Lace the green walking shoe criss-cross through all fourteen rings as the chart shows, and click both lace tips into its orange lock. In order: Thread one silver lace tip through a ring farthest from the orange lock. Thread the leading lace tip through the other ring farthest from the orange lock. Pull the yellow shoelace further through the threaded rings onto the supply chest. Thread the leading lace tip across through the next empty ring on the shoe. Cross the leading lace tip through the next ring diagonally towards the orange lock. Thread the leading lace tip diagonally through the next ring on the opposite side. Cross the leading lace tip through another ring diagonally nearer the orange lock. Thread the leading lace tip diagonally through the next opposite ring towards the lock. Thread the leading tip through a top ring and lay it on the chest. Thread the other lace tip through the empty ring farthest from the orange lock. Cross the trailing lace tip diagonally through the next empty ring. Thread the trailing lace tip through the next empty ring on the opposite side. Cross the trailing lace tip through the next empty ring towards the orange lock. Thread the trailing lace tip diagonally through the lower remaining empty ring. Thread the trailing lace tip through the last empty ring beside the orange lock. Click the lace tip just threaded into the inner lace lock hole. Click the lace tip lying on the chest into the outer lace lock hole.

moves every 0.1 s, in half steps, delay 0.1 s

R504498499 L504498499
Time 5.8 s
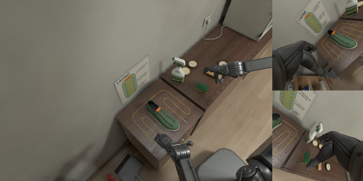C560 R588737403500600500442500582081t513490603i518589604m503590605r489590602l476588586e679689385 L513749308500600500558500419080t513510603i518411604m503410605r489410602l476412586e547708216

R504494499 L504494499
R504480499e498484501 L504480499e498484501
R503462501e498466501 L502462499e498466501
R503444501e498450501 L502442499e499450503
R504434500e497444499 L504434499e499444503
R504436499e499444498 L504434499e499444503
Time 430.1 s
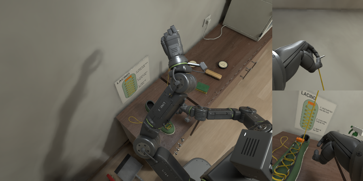C560 R533784372449586506455468583005t514527590i515552592m506536563r492534556l482532550e640771351 L519619376498527596529592474000t515468591i516457592m506463555r492465548l482465544e491684292

L400512408e424534427
L393514402e423536414
L392514400
L392516400
L393518402497496499500
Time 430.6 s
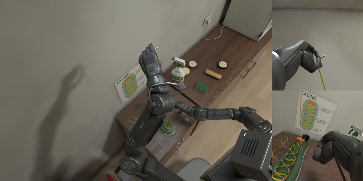C560 R532784372449586506455468583005t514527590i515552592m506536563r492534556l482532550e640771351 L496622357498527596529592475000t515468591i516457592m506463555r492465548l482465544e474692274

L394524404495494498500
L394532406490490497500
L395538408487486494500e467530404
L397548412484480493500e473528403
L401554416481476490500e480524405
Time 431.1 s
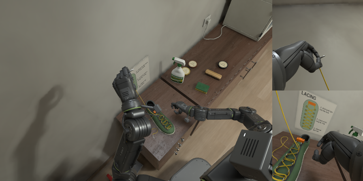C560 R532784372449586506455468583005t514527590i515552592m506536563r492534556l482532550e640771351 L476628340493532595533590472000t515468591i516457592m506463555r492465548l482465544e467698259

L403564422479472489500
L406570425476468488500
L411580432475466486500
L415588437473464485500
L426600447473468485500
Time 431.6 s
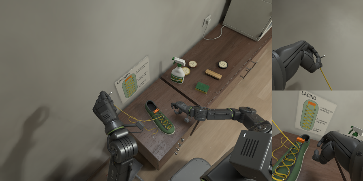C560 R532784372449586506455468583005t514527590i515552592m506536563r492534556l482532550e640772352 L454645324476548584548582467000t515468591i516457592m506463555r492465548l482465544e463705238

L438612458474472484500
L456626474477478485500
L473634487482484486500
L493638503484490487500e511532440
L508640514487496488500
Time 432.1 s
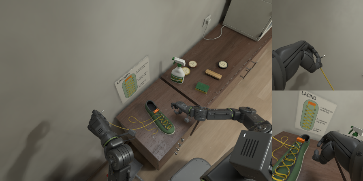C560 R532784372449586506455468583005t514527590i515552592m506536563r492534556l482532550e640772352 L444667318470561573560572464000t515468591i516457592m506463555r492465548l482465544e464711227

L518640523489500489500
L524640527492502490500
L527640530492504490500
L527640530494504490500
L527640530493504488500
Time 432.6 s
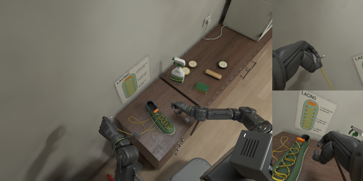C560 R532784372449586506455468583005t514527590i515552592m506536563r492534556l482532550e640771351 L448699324475568569565565460000t515468591i516457592m506463555r492465548l482465544e466718216

L527638530494504490500
L529638531494506490500
L531638531494508491500e502534506
L533638530496508491500
L535638529497510493500
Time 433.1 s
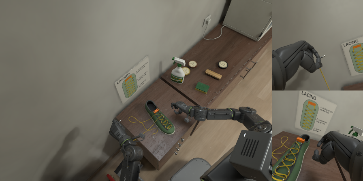C560 R532784372449586506455468583005t514527590i515552592m506536563r492534556l482532550e640772351 L453728330482572567567558455000t515468591i516457592m506463555r492465548l482465544e467725216

L537638529499512492500
L540638530499512492500
L541636529502514493500
L544636530502514493500e513566523
L546636529502516495500
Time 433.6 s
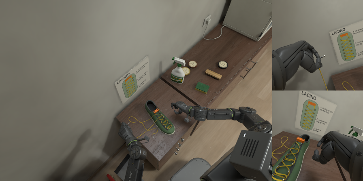C560 R532784372449586506455468583005t514527590i515552592m506536563r492534556l482532550e640772352 L461756336492573568566555449000t515468591i516457592m506463555r492465548l482465544e469737220

L546636529502516495500
L548634530503518492500
R502498499503500501500 L552632533503520490500
R492498497507498502500 L563624540504522488500
R481500495512496504500 L572614547504524483500e539578545
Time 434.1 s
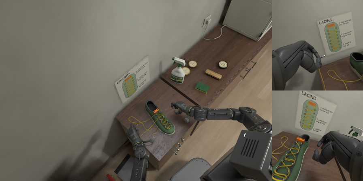C560 R532784372449585507455467583005t514527590i515552592m506536563r492534556l482532550e640772351 L471783343505571570562552442000t515468591i516457592m506463555r492465548l482465544e475754225

R467500492522492506500 L584598555506528476500e536568555
R453500490527488509500 L591584561506530472500
R446500487532486511500 L593566562505528474500
R440500485534484510500 L588550560503522480500
R439512481534486510500 L576530552501514487500
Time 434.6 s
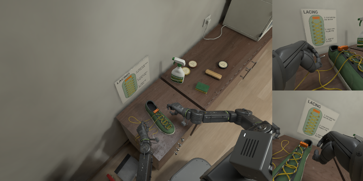C560 R524784371444581516452452573005t514527590i515552592m506536563r492534556l482532550e635774350 L487799354528567569559545433000t515468591i516457592m506463555r492465548l482465544e481764234

R439524477530488510500 L564518544
R447538474520492507500 L553512537
R460542475e468520472 L546508529
R478532483 L531504520
hold
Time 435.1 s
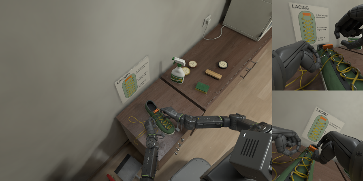C560 R512790367439575525450439562005t514527590i515552592m506536563r492534556l482532550e627779344 L499803362534565568558543430000t515468591i516457592m506463555r492465548l482465544e487770243

R499506496
hold
R501500497
hold
hold
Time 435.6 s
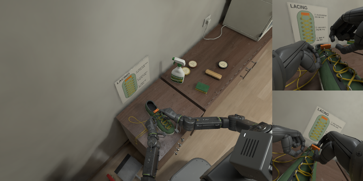C560 R512792366439575525450439561005t514527590i515552592m506536563r492534556l482532550e626780343 L500803363534565568558543430000t515468591i516457592m506463555r492465548l482465544e488771244

R502498499
R503498501 L502498499
hold
hold
hold
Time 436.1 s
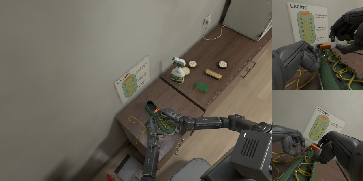C560 R512792366439575525450439561005t514527590i515552592m506536563r492534556l482532550e626780343 L500803363534565568558543430000t515468591i516457592m506463555r492465548l482465544e488771245

hold
hold
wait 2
R500502500495502498500 L508498503
R498506501490504495500 L511494506501498497500
R496512501484506491500 L516492509
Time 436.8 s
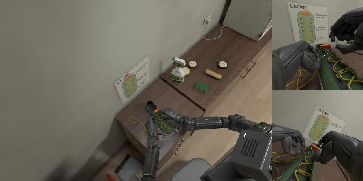C560 R512792367439576525450439562005t514527590i515552592m506536563r492534556l482532550e626780343 L501803363534565568558543430000t515468591i516457592m506463555r492465548l482465544e488771245

R496516501480508488500 L519490510
R496516501480508486500 L521490509500500500500
R497512503482508488500 L521490509
R499506503488506492500
R500502500
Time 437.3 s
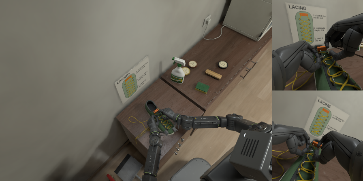C560 R511795367447583517449452572005t514527590i515552592m506536563r492534556l482532550e622779344 L504801366534565568559542431000t515468591i516457592m506463555r492465548l482465544e489772247

hold
hold
hold
hold
hold
R496508500 L502498499
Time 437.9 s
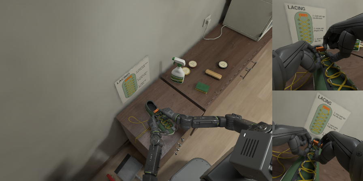C560 R511795367448584516450454573005t514527590i515552592m506536563r492534556l482532550e621779344 L505801366534565568558542431000t515468591i516457592m506463555r492465548l482465544e489772247

R489516500
R486522501
R486524503
hold
R496508500
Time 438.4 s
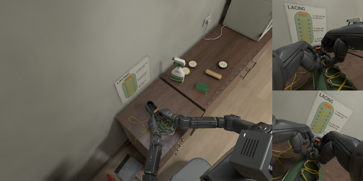C560 R508799368448584516450454573005t514527590i515552592m506536563r492534556l482532550e619780343 L505801366534565568558542431000t515468591i516457592m506463555r492465548l482465544e489772247

hold
Rt500502500i500497500
Rt501504500i501495500
Ri501495500
Rt500503500i501495500
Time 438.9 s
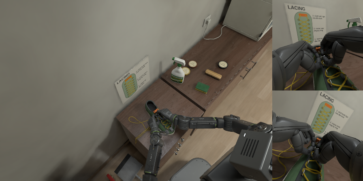C560 R508800368448584516450454573000t515530590i516548592m506536563r492534556l482532550e619780342 L505801366534565568558542431000t515468591i516457592m506463555r492465548l482465544e489772247

Rt500503500i501495499
Ri500495499
Rt500503500 Lt500497498i500503498
Rt500500499i500499499 Lt500499499i500501499
Rt500502498i500497498m500500498r500500498l500501499 Lt500501500i500499500
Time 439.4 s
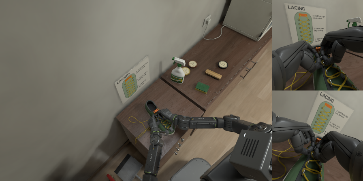C560 R508800368448584516450454573000t515532591i516544592m506536563r492534556l482532550e619780342 L505801366534565568558542431000t515469591i516457592m506463555r492465548l482465544e489772247

Ri501497498m500500497l500500498 Lt500501500i500498500
Rt501504498i501496498r500500497 Lt500502500i500497500
Rt500503499i500497499m500500497l500500498 Lt500503500i500497500
Rt500502499i500498499m500500497r500500498 Lt500506500i499493500m500500501r500500501l500500501
Rr500500498 Lt500504500m500500504r500500503l500502502
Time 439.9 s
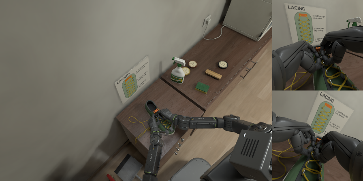C560 R508800368448584516450454573000t515532590i516544592m506536558r492534552l482533547e619780342 L505801366534565568558542431001t515472591i516452592m506463555r492465548l482465544e489772247

Rr500501498l500501499 Lt500502500m500500505l500501502
Lt500499500m500500505r500500503l501502503
R502498499500498500500 L501498497m500500504r500500503
R503498501502496495500 L498490490502500499500r500500502l501501502
R503496503504494488500 L493484483503500497500r500500502
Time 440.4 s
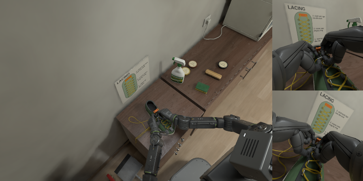C560 R508800368448584516449454573000t515532590i516544592m506536557r492535551l482534546e619779343 L505800366534565568559542431005t515473590i515448592m506463561r492465553l482468548e489772247

R503494503509490479500 L491482482506500493500l500500501
R503490503511488472500 L492484484507500491500l500500501
R504490505513486467500e483466545 L492488486510500487500r500501501l500500501
R504488505512484465500 L493488488509500486500l500500501
R504488505512484465500 L493490488511500485500
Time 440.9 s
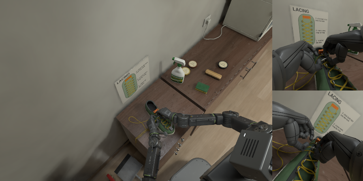C560 R509799369463591519435460565000t515532590i516544592m506536557r492535551l482534546e616774350 L503797363538559571561542433005t515473591i515448592m506463562r492465555l482468549e489773242

R502488506512486465500 L494490490511500485500r500501501
R503488507510488470500 L494492490510500487500
R504486509506492476500 L494492491508500488500
R503488507503496486500 L497494493505500491500
R504492505502498493500
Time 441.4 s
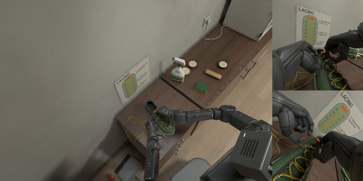C560 R510797371479595522424470558000t515532590i516544592m506536557r492535551l482534546e612769355 L501796361543551575565540435005t515473591i515448592m506463562r492466556l482468550e492775240

R503496501
L502498499502500499500
hold
hold
hold
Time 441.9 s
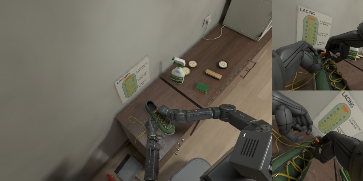C560 R510796371480596522423471557000t515532590i516544592m506536557r492535551l482534546e612769356 L501795361544549575565540436005t515473591i515448592m506463562r492466556l482468550e492775239

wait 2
R504494500 L502490499
R507492506 L502480499
R508488510 L503470501500498504500e476480505
R509488512 L503466503497496510500
R511486511496502501500 L505472507496494517500
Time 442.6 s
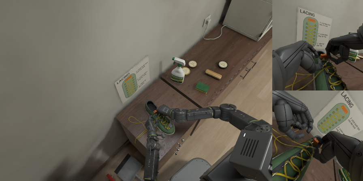C560 R511795372480596522423471557000t515532590i516544592m506536557r492535551l482534546e613768357 L501792361542550575565541436005t515473591i515448592m506463562r492466556l482468550e490773240

R511488511491506504500 L506480509495494521500
R513488510482510509500 L506486510494494524500
R512490508475512514500 L506490510494494524500
R512490508472514515500 L507490512494494524500
R511490506470514516500 L507490512494492524500
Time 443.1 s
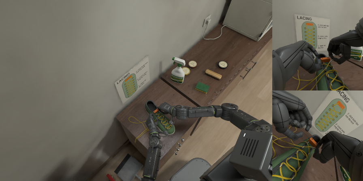C560 R512793374475596512429474565000t515532590i516544592m506536557r492535551l482534546e615768357 L502789364530559575561548437005t515473591i515448592m506463562r492466556l482468550e487771243

R513490506470516516500 L507490512494492524500
R513490506469516519500e519504499 L506492510494492524500
R513492506469516519500 L506492510494494524500
R511492506470516516500 L506492509495494521500
R510492505474514515500 L506494509496494517500
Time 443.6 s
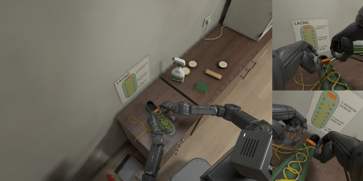C560 R514791375465594496438480576000t515532590i516544592m506536557r492535551l482534546e618769356 L502788366518565574556555438005t515473591i515448592m506463562r492466556l482468550e487771246

R508494503479510512500 L504494505496496512500
R506496500486506508500
hold
R502498499 L502498499
hold
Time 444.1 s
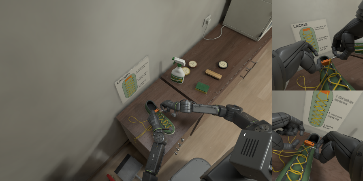C560 R515791375459590487444486582000t515532590i516544592m506536557r492535551l482534546e621770355 L503787367512567573554558438005t515473591i515448592m506463562r492466556l482468550e487770248

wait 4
L517500504501502502500
L533502513
L547506522500504504500e519510531
L551510527499504503500e521510537
L541514527499504503500
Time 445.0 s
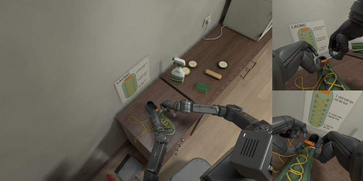C560 R515790375459590487444486582000t515532590i516544592m506536557r492535551l482534546e621770355 L507788369512567573552558438005t515473591i515448592m506463562r492466556l482468550e490772252

L527518524
Rt500502500i501497498 L513512516
hold
hold
Lt500498500i500503500
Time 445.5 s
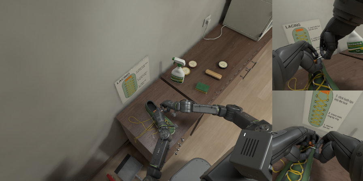C560 R515791375459590487444486582000t515532591i516543591m506536557r492535551l482534546e621770355 L512791373512568572551558437005t515473591i515448592m506463562r492466556l482468550e492773256

Lt500496500i501505500
Lt500496500i501505500
Lt500496500i501506500
Lt500497500i500505499
Lt500497500i500505499
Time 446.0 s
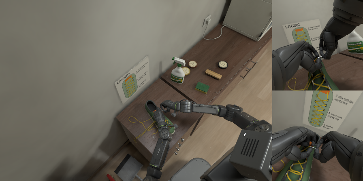C560 R515791375459590487444486582000t515532591i517543591m506536557r492535551l482534546e621770355 L512791373512568572551558437000t515469591i516453592m506463562r492466556l482468550e492773256

Lt500500499i500502499
Lt501497498i501504498m500500498r500500498l500499499
Ri500498499 Lt501496497i501505497m500500497l501500498
Rt500501500i500499500 Lr500500497
Rt500499500i500501500 Lm500500497l501500498
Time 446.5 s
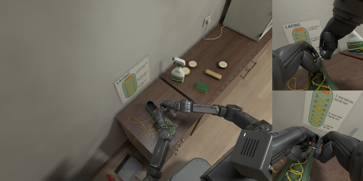C560 R515791375459590487444486582000t514532591i516543592m506536557r492535551l482534546e621770355 L512791373512568572551558437000t515468590i516456592m506463560r492466554l482467548e492773256

Rt500498500i500502500 Lr500500498l500500498
Rt500497500i500503500 Lm500500497r500500498l500500498
Rt500497500i500503500 Lr500500498l500500498
Rt500496500i499507500m500500502r500500502l500500501 Lm500500498r500500498
Rt500498500m500500503r500499502 Lm500499498l500499499
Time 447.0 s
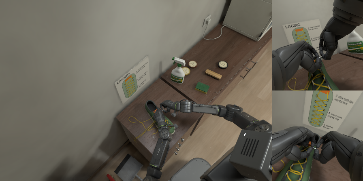C560 R515791375459590487444486582000t514529591i516547592m506536557r492535551l482534546e621770355 L512791373512568572551558437000t515468590i516457591m506463556r492467551l482467546e492773256

Rm500500504r500499503
Rl500500501
R504498499m499500502r500500502l500500501 Lr500499499l500499499
R512490504499500503500r500500502l500500501
R521482509498500507500l501499503
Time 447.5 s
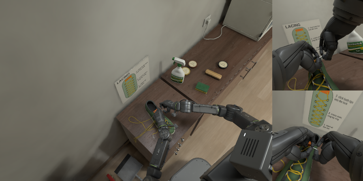C560 R515790375459590487444486582005t514527591i515552592m505536562r492534554l482534548e621770355 L512791373512568572551558437000t515468590i516457591m506462554r492466549l482466544e492773256

R520486512496498512500l501499502 L501498497499498503500
R514496508493496520500 L499498496496494506500r499499499
R506506504491496525500 L499498496494490511500
R501510502489496528500 L499498496490488513500
R499512503490496530500 L499498496490488513500
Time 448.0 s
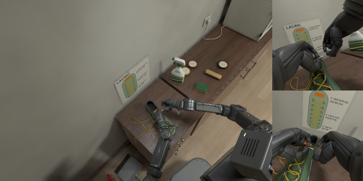C560 R517789377447583482444483581005t514527591i515552592m505536562r492534555l482533550e627771354 L511791373506570571551559437000t515468590i516457591m506462554r491465548l482466544e493773257

R499512503490494530500 L498498494490488513500
R501514502490494530500 L498498494491488514500
R500512500490494530500 L498498494491488514500
R498512501489496528500 L496498495491488514500
R498512501489496528500 L496498495490488513500
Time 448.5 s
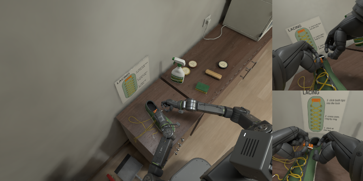C560 R516792377433569474445477580005t514527591i515552592m505536562r492534555l482533550e632773352 L510791372494575566550559437000t515468590i516457591m506462554r491465548l482466544e494773259

R498514501489496528500 L496498495488488513500
R498514501490496530500 L499498496488486513500e504496522
R498514501490494530500 L499498496491486514500
R498514501490494530500 L499498496491486514500
R498512501491496525500 L496500495491488514500
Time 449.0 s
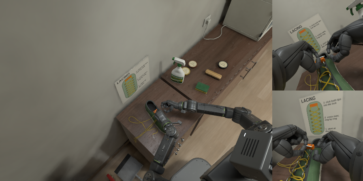C560 R515794377422553467447472580005t514527591i515552592m505536562r492534555l482533550e633772353 L509791371480578559551560438000t515468590i516457591m506462554r491465548l482466544e495773262

R500510500492496523500 L496500495490488513500
L498498494490488513500
L498498494490488513500
L498498494491488514500
L497498497491488514500e520508518
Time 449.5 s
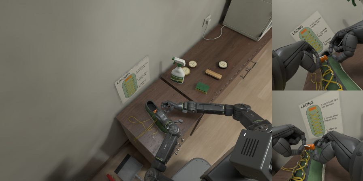C560 R515795378417543464449469580005t514527591i515552592m505536562r492534555l482533550e633769356 L508791371470580552550560438000t515468590i516457591m506462554r491465548l482466544e497773265

L496498495491488514500
L496498495490486513500e529514514
L496500495490486513500
L496500495488486513500e533514513
L497500497489488515500
